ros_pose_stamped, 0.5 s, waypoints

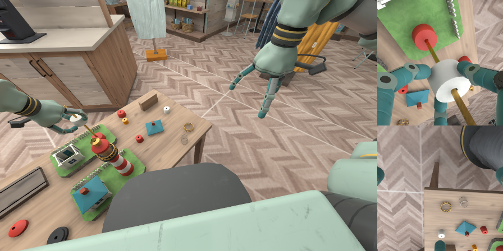R 382 -281 1082, 0 0 -100, -23 97 0, 142, tips 0 -82 147, 71 41 147, -71 41 147. L 507 398 934, 38 -8 -92, 63 76 19, 43, tips 0 33 147, 19 -11 146, -30 -16 147. Base. Camera 98 -13 1340, 61 -10 -79, -17 -99 0
right_pose: {position: {x: 0.3824, y: -0.2807, z: 1.0820}, orientation: {x: -0.117, y: 0.993, z: -0.001, w: 0.000}}
right_gripper: {position: 0.1421}
right_thumb: {thumb_x: 0.0000, thumb_y: -0.0818, thumb_z: 0.1467}
right_index: {index_x: 0.0707, index_y: 0.0408, index_z: 0.1467}
right_middle: {middle_x: -0.0707, middle_y: 0.0408, middle_z: 0.1467}
left_pose: {position: {x: 0.5075, y: 0.3979, z: 0.9341}, orientation: {x: 0.349, y: 0.916, z: 0.029, w: 0.195}}
left_gripper: {position: 0.0432}
left_thumb: {thumb_x: 0.0000, thumb_y: 0.0326, thumb_z: 0.1467}
left_index: {index_x: 0.0195, index_y: -0.0111, index_z: 0.1462}
left_middle: {middle_x: -0.0296, middle_y: -0.0163, middle_z: 0.1467}
base: {forward: 0.0000, left: 0.0000, turn_left: 0.000}

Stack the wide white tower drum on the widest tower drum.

right_pose: {position: {x: 0.3824, y: -0.2811, z: 1.0819}, orientation: {x: -0.116, y: 0.993, z: -0.001, w: 0.000}}
right_middle: {middle_x: -0.0707, middle_y: 0.0408, middle_z: 0.1468}
left_pose: {position: {x: 0.5075, y: 0.3979, z: 0.8391}, orientation: {x: 0.349, y: 0.918, z: 0.033, w: 0.188}}
left_gripper: {position: 0.0273}
left_thumb: {thumb_x: 0.0000, thumb_y: 0.0245, thumb_z: 0.1447}
left_index: {index_x: 0.0188, index_y: -0.0109, index_z: 0.1461}
left_middle: {middle_x: -0.0165, middle_y: 0.0018, middle_z: 0.1398}
base: {forward: -0.0002, left: 0.0002, turn_left: 0.000}
